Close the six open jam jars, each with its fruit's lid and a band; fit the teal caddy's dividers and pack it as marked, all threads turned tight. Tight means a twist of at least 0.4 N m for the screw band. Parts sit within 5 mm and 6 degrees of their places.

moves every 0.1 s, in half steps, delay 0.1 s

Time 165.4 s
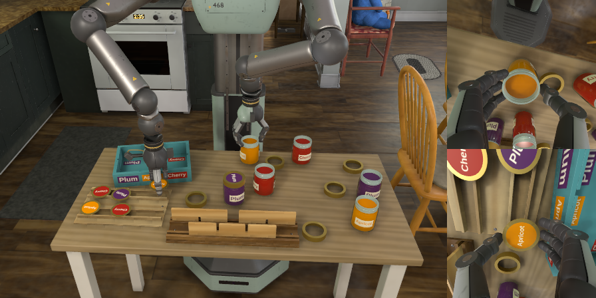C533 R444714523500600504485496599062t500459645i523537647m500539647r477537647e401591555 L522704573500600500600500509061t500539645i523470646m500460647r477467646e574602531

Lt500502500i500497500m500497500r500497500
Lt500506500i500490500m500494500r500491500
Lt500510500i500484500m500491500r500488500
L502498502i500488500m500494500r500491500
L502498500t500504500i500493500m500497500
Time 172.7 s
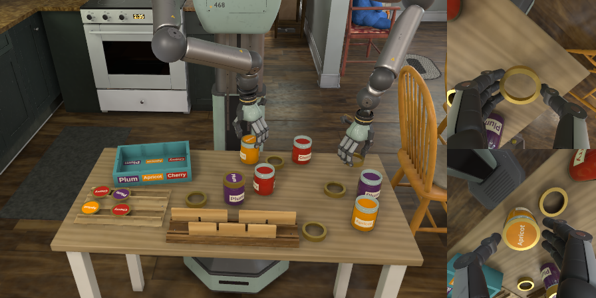C533 R522703574505600498578495437071t500455645i523544647m500544647r477544647e460602541 L618715558497600498589504546064t500539645i523464646m500457647r477464647e653582590

R490484507489522481500 L488436503
R485498513484538467500t500498500i500502500m500502500r500502500e432522506 L476420505500498500500
R481502515486540463500t500495500i500505500m500505500r500505500 L466430506
R485502513490532467500t500491500i500508500m500509500r500508500 L460450508500498498500
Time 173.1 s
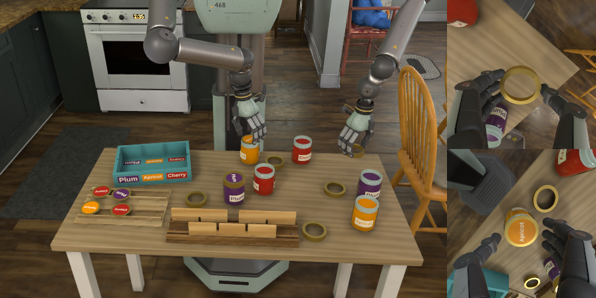C533 R521700575517598489565481426072t500454645i523544647m500544647r477544647e451603541 L615703558496600498588504547064t500539645i523464646m500457647r477464647e655577597

R489502511492530469500t500491500i500508500m500508500r500508500e408538533 L460462506500496500500
R491502510492528471500t500494500e402536539 L462468506
R489502509493522476500e420520532 L464480506500498500500
R491502510497518478500e449502517 L465490508502498500500
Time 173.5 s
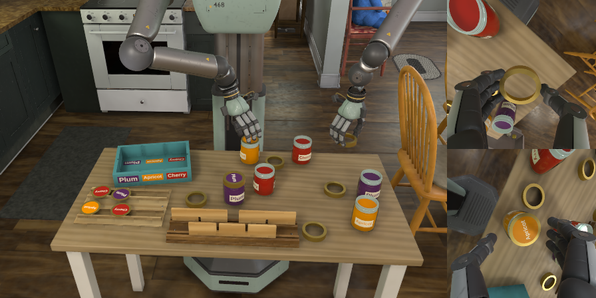C533 R519701577534591476540463416088t500446645i523553647m500552647r477553647e432611548 L607694559497600498587504549064t500539645i523464646m500457647r477464647e656576598

R494500506497516478500e476494505 L468492506502498500500
R494500504497514480500e496496500 L468492506500496500500
R496500504497514480500e495516512 L468492506
R496500506497518476500e467550546 L464494508500498500500
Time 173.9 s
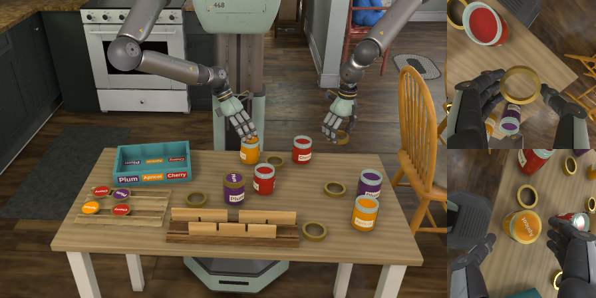C533 R517701578544585470523457413090t500445645i523553647m500553647r477553647e425612550 L600692560497600498586504551064t500539645i523464646m500457647r477464647e655578593

R490502507498524466500e437576585 L449496509500496498500
R486504507498528456500e426578610 L433498512500496498500
R482506507497530450500e423570626 L425500514500496500500
R481508509499532440500e422556640 L415502515500494500500
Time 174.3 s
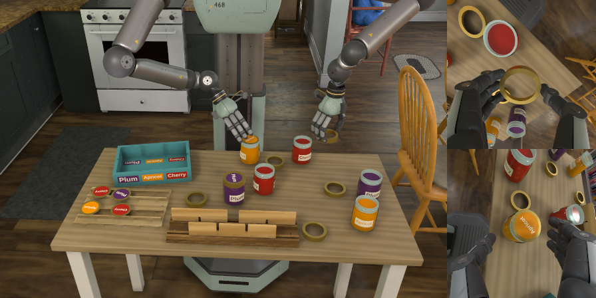C533 R516702579556573461498454411090t500445645i523553647m500553647r477553647e414625566 L589691562497600498585503553064t500539645i523464646m500457647r477464647e651581583

R481512511504534430500e434546647 L405502515500492500500
R481518513508530424500e456538642 L399502514500492500500
R481526513508524422500e485538631 L399502514500492500500
R479546515510518424500e522548609 L397502516500492500500
